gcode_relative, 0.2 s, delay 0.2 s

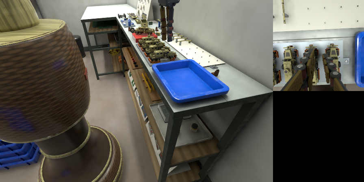R 568 55 872, 12 0 -99, -1 -100 0, 19. Base. Camera 303 -500 1052, 16 77 -62, 97 -23 -4

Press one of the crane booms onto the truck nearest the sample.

G91 G1 X26.2 Y34.8 Z0.5 A0.0 B0.0 C0.0 S12.7
